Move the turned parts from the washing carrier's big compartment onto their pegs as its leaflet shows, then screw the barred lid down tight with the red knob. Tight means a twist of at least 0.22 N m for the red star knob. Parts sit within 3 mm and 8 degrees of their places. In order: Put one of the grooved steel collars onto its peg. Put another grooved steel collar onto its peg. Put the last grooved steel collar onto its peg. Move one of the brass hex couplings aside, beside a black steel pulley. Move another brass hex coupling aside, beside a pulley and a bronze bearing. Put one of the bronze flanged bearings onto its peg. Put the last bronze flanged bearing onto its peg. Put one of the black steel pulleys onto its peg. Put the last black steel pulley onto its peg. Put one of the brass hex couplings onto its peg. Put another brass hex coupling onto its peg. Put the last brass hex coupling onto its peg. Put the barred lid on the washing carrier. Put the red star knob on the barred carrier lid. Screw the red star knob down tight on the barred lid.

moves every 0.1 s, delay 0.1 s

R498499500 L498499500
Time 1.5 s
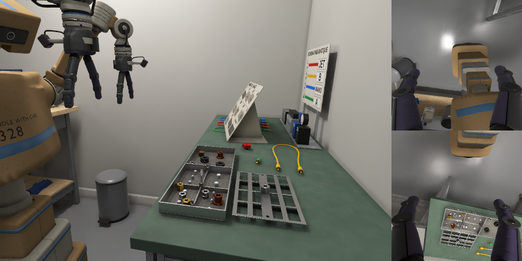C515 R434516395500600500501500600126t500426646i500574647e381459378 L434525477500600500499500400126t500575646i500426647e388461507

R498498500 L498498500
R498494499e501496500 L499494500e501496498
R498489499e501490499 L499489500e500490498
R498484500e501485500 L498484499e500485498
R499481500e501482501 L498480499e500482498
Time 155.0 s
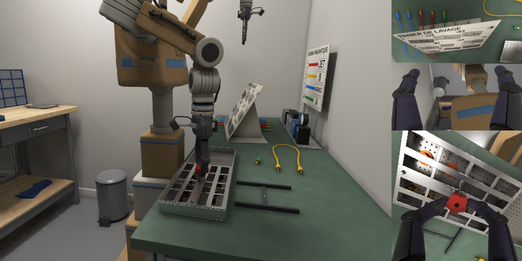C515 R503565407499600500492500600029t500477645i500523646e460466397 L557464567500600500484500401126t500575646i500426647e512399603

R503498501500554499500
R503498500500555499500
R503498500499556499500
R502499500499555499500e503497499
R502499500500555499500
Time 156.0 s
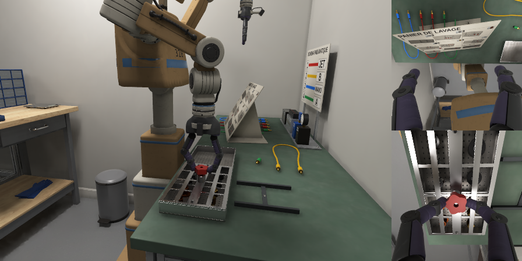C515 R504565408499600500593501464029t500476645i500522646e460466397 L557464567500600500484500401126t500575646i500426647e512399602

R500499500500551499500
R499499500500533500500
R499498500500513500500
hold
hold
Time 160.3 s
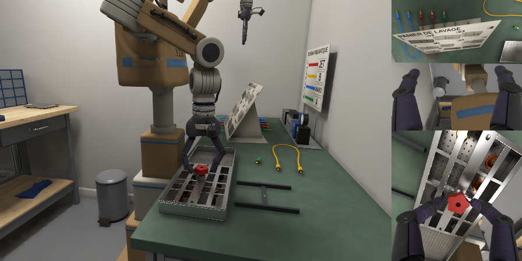C515 R504565407500600500402500481044t500470646i500530646e461465397 L557464567500600500484500401126t500575646i500426647e512398603

Rt500504500i500496500
Rt500504500i500496500
Rt500504500i500501500
Rt500504500
Rt500504500
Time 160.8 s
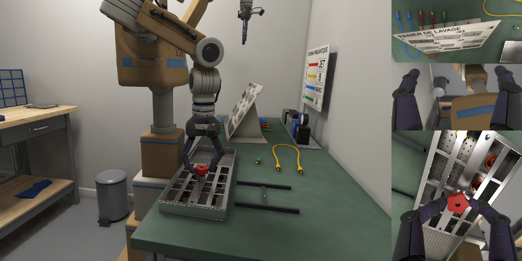C515 R504565407500600500402500482035t500476646i500528646e460465397 L557464567500600500484500401126t500575646i500426647e512398603

Rt500503499i500493499
Rt500512496i500479494
Rt500521491i500467487
R499499502500504500500t500523490i500465485
R499498502500522500500t500524489i500465484
R499498502500543500500i500465485
R499498502500554500500
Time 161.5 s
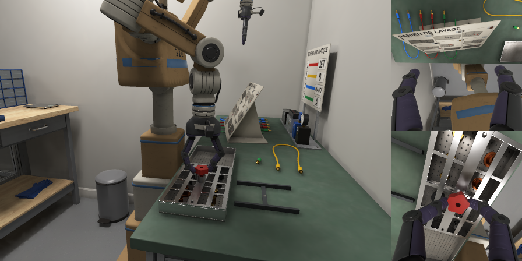C515 R504565407500600500400500495030t500479645i500525646e461465397 L557464566500600500484500401126t500575646i500426647e512398603

R499498502500555500500
R499498502500556500500
R500498503499555500500
R500498503499556500500e505500500
R501498503500555499500
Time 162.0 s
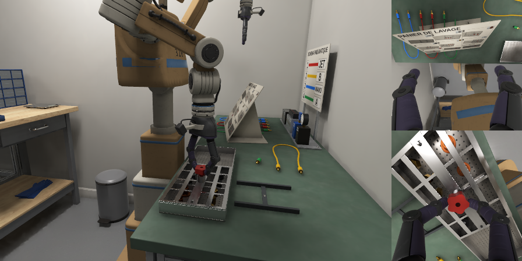C515 R504565407500600500443500582030t500479645i500525646e460466397 L557464566500600500484500401126t500575646i500426647e512398603

R501498503500556499500
R501498503500556499500
R502498502500555500500
R502498502500555500500
R502498502500555499500
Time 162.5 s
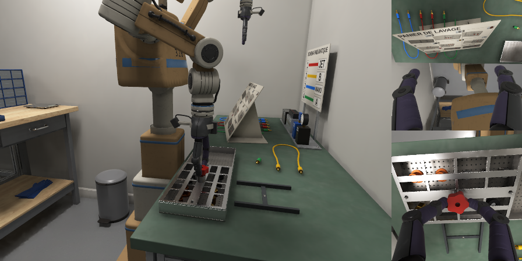C515 R503565407499600500540501592030t500478645i500524646e460466397 L557464567500600500484500401126t500575646i500426647e512399603

R502498502500556499500e502497499
R502498501500555499500
R503498501500554499500
R502498501500546499500
R502498500500538500500
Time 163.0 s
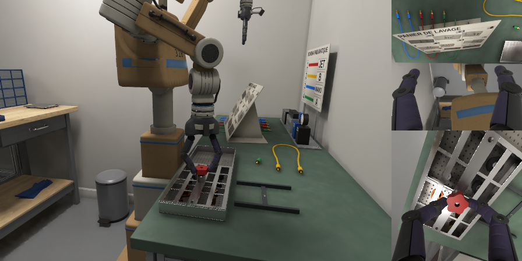C515 R503565408499600500599501516029t500478645i500524646e460466397 L557464567500600500484500401126t500575646i500426647e512399602

R502498500499529500500
R502498501499521499500
R502498501500512499500
R502498501500505499500
hold
